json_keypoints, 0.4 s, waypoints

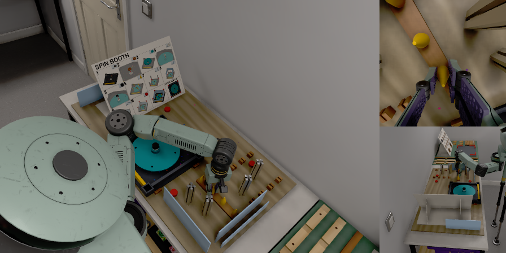R 610 3 41, 0 0 -100, -88 48 0, 18. Base. Camera 108 -318 1023, 48 47 -74, 77 -63 9
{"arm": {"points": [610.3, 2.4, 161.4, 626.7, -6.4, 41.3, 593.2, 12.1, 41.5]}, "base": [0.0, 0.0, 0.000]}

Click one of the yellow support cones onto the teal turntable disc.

{"arm": {"points": [610.3, 2.5, 169.4, 622.8, -4.4, 49.3, 597.1, 10.1, 49.4]}, "base": [0.1, -0.4, 0.000]}
